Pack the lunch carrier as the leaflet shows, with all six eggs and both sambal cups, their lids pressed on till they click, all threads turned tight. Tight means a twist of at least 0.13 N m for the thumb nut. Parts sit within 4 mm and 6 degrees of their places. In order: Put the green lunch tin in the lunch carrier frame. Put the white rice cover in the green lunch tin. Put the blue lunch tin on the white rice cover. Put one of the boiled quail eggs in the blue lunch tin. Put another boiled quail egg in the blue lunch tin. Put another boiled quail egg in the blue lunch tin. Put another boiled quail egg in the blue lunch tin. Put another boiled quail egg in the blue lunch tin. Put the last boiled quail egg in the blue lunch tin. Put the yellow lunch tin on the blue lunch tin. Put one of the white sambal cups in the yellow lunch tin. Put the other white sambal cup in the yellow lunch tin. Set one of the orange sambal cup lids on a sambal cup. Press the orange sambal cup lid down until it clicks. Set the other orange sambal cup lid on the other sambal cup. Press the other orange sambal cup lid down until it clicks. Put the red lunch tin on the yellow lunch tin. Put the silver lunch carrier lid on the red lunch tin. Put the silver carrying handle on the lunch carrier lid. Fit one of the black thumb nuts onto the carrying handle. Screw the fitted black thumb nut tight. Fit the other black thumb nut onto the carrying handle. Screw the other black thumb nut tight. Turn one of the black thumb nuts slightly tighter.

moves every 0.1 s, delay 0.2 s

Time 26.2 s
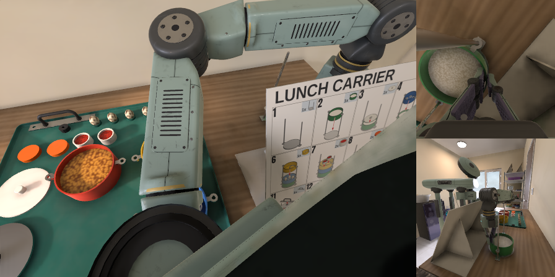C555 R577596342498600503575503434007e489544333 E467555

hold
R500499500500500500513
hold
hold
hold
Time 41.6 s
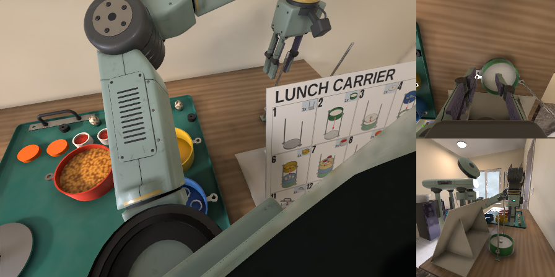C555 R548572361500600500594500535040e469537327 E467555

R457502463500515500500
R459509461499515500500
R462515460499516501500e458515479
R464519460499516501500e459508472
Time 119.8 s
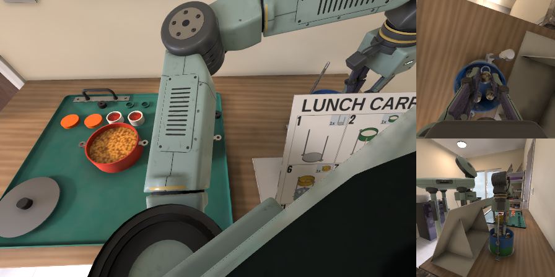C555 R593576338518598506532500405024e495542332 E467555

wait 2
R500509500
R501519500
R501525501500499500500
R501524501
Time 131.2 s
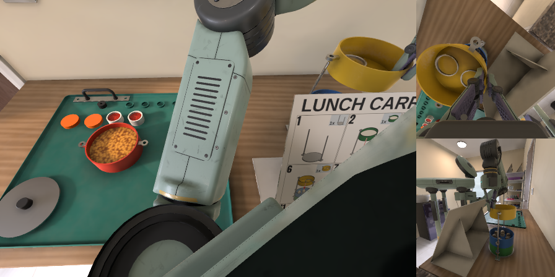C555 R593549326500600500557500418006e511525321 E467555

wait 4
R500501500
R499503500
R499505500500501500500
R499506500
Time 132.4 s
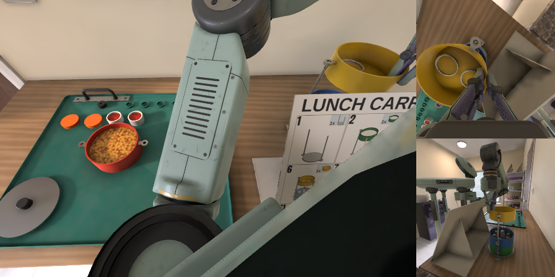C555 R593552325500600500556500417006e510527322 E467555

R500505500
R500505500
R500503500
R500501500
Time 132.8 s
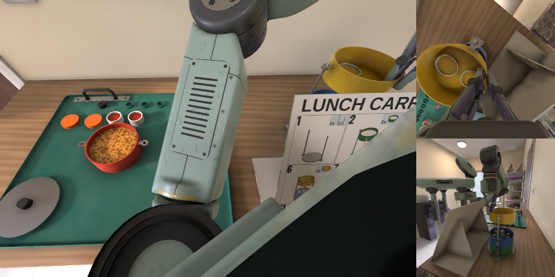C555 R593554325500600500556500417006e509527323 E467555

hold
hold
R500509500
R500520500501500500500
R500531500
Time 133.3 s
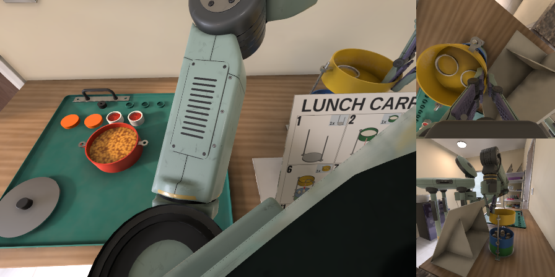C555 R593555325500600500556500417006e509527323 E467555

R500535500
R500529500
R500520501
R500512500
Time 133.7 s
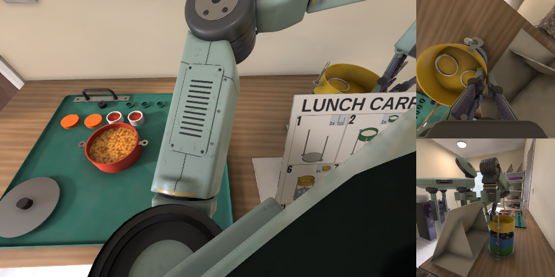C555 R593565325500600501556500417006e506532326 E467555

R500509499501501501500
R500504500
R500501500
hold
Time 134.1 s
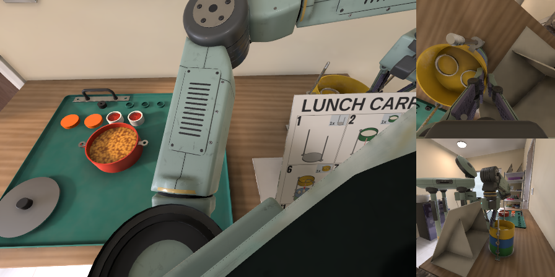C555 R593573325500600500556500417006e505535328 E467555

hold
R500501500500500500513
hold
hold
hold
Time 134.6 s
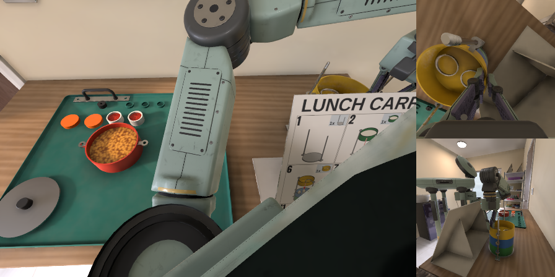C555 R593574325500600501556501417008e505535328 E467555

hold
hold
R500495500
R500485500
R495472501500499500500
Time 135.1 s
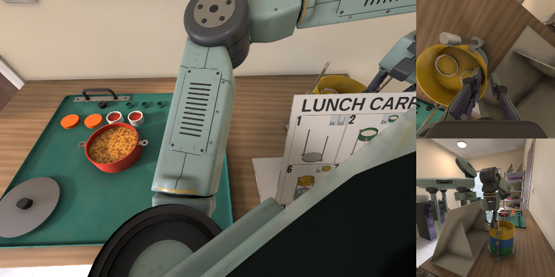C555 R593574325500600501556501417020e505535328 E467555

R487462501500497500500
R477457503500495500500
R469458504500494500500
R461462506500492500536
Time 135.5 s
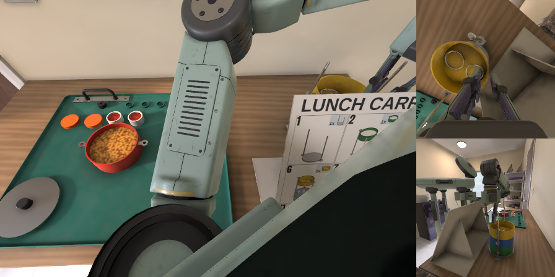C555 R590564326500600501557501418020e505531326 E467555

R455471506500491500500
R450483506499490500500
R449498507499489500500
R447509507499489501500
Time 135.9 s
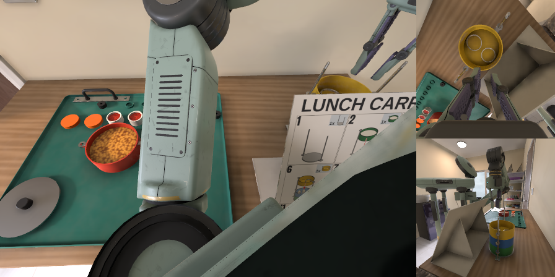C555 R577549327500600501565501424021e492524323 E467555

R446515507500489501500
R446517507500489501500
R446519507499489501500
R445520507499489501500
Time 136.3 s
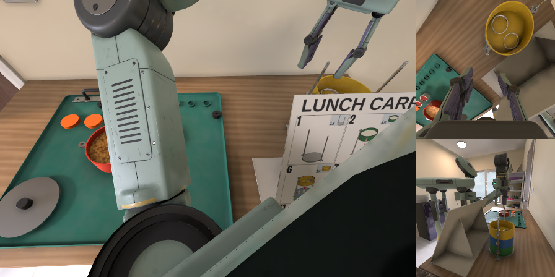C555 R553549330501600501577500436056e471526322 E467555

R446521508499489500500
R447521507499489500500
R446521507499489501500e453514474
R446520507500489501500e454507465
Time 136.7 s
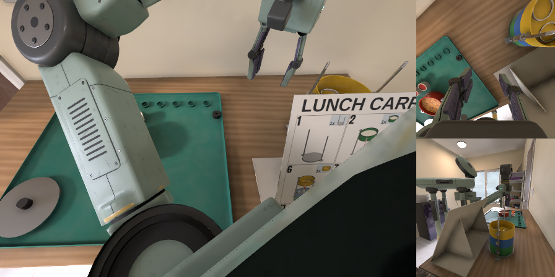C555 R533556333500600501585500448056e449534317 E467555

R446520507500489501500e458510466
R448520507500490500500e463509464
R447521508500489500500e465507460
R448520507500489501500e470509463
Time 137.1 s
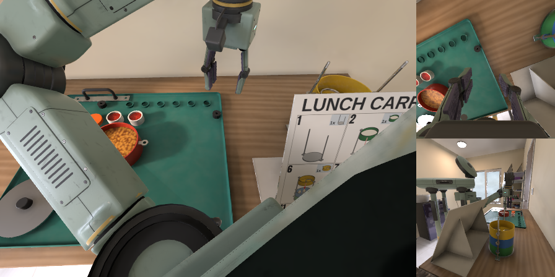C555 R508566336500600501593500464056e430539305 E467555

R448519506499490501500e475505462
R448520507499490500500e478503460
R446520507500489500500e480508463
R447519507501489501500
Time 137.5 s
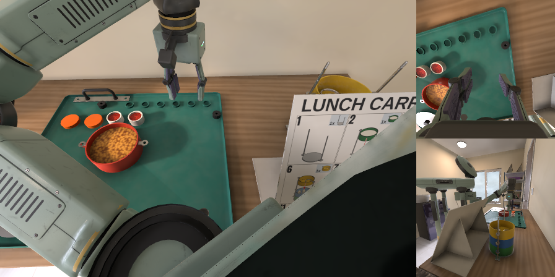C555 R485575339500600500598500478056e417543288 E467555

R448520507500489501500e487507470
R451519507500490501500e492498471
R452518506500490501500e493501475
R461514505500492501500
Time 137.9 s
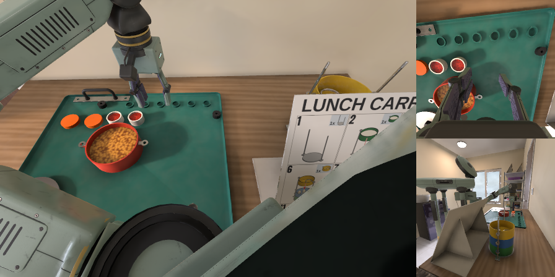C555 R463583342501600500600499494056e409547274 E467555

R474510504500495500500
R487505502501497500500
R495502501
R499500500500500501500
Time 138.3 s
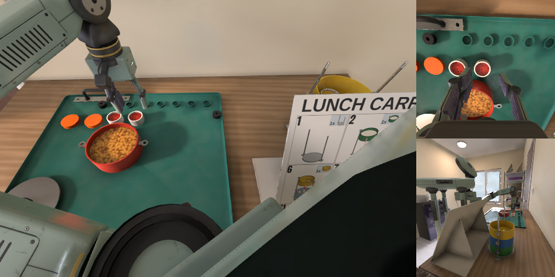C555 R446590345501600499600499506056e407549266 E467555

hold
hold
hold
hold
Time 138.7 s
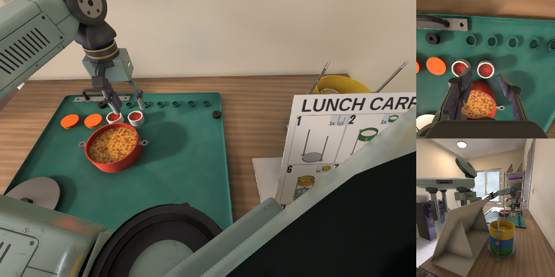C555 R445590345500600500600500507056e406549266 E467555

hold
R500507501
R500516501
R500523500
R500525500
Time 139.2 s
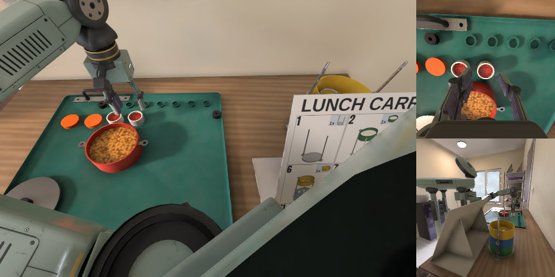C555 R445591345500600500600500507056e406550266 E467555

R500519500501500500500
R500512500
R500505500
R500502500
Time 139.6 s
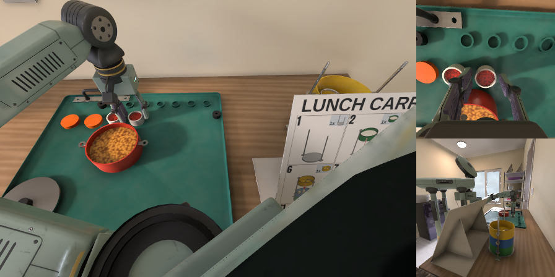C555 R445601345500600500600500507056e405554265 E467555

hold
R500500500500500500484
hold
hold
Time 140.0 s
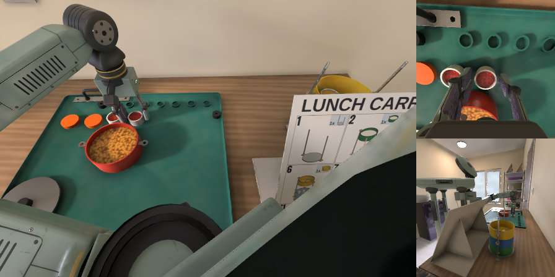C555 R445602345500600500600500507056e405555265 E467555

hold
hold
hold
hold
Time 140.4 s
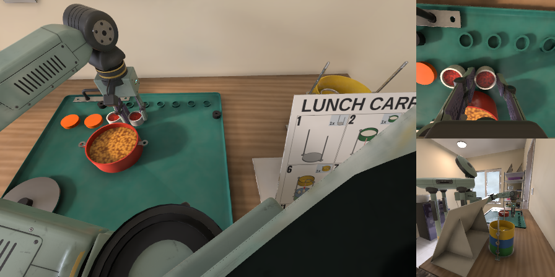C555 R445602345500600500600500507042e405555265 E467555

hold
R500491500
R501481500
R506476500
R514476501500499500500
R530477503
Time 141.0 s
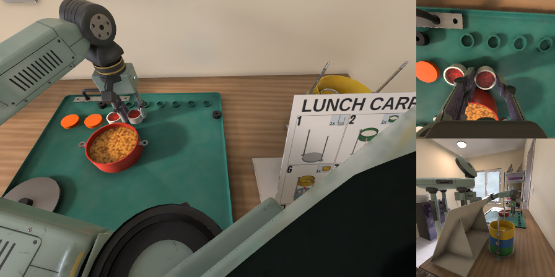C555 R445599345500600500600500507042e405553265 E467555

R543479505500498500500
R551481505500498500500e517477528
R553483505499498500500
R555484505500498499500
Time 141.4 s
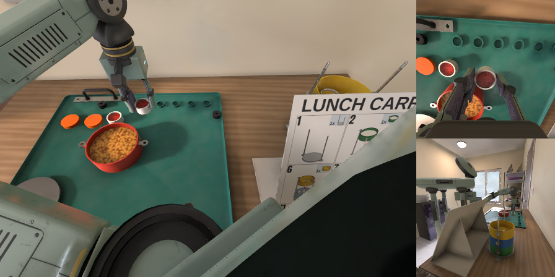C555 R457588346500600501600500509042e409547272 E467555

R554485506500498499500
R552486505500498500500e523490535
R554485506500498500500e525495540
R553486505500498499500
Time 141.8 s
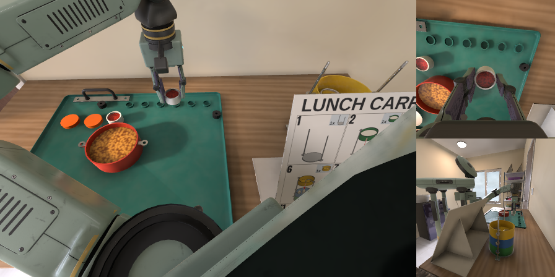C555 R479581348500600500599500512042e417538284 E467555

R553485505500498499500e531494536
R553485505500498500500e534498537
R553486506500498500500e537494533
R554485506500498499500e540490529
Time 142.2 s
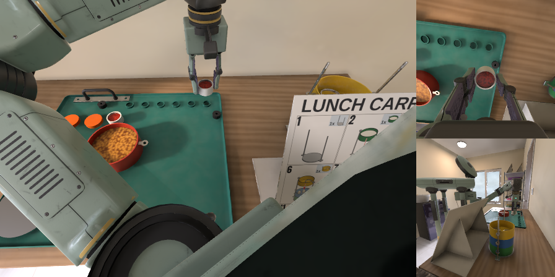C555 R502575350500600500599500515042e430534301 E467555

R553485505501498499500e542498530
R553486504501498499500e544500528
R554487505500498500500
R555487504500498500500
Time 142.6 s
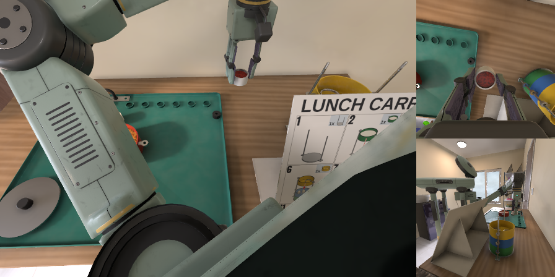C555 R524569353500600500598500518042e447532314 E467555

R554488502501498499500e549496517
R554490500501498499500e550504518
R555492499500498499500
R555495496500497500500
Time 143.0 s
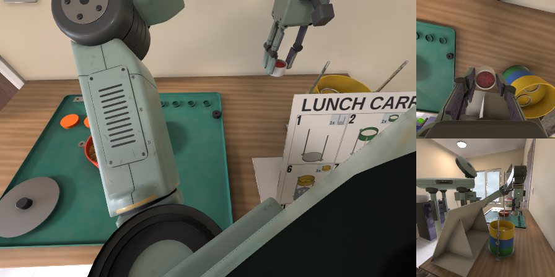C555 R547563354500600500598501521042e468530323 E467555

R554497491
R549503487501498499500
R541508485501498499500
R527509486
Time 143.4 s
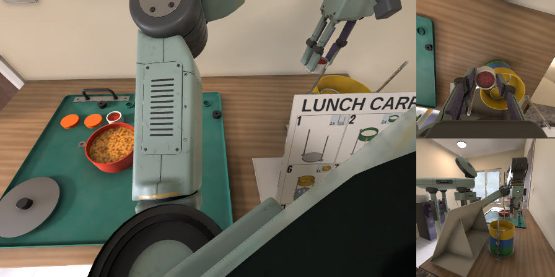C555 R571561352499600499597501524042e490530327 E467555

R515507490
R506504495
hold
hold
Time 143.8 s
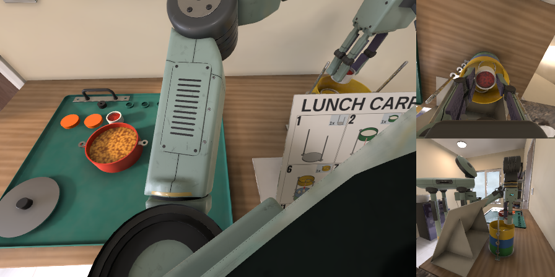C555 R584564346500600500597500526042e500531326 E467555

hold
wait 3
R501510500500499500500
R501521500
R501527500501499500500
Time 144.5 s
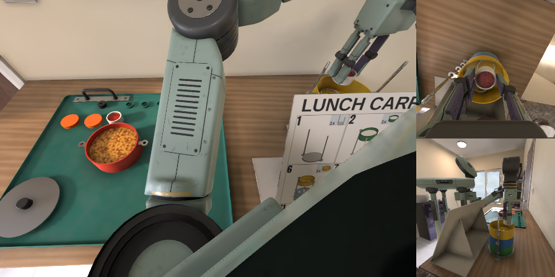C555 R584564346500600500597500526042e500531326 E467555

R500525500
R500519500500500500500
R500511500
R500506500
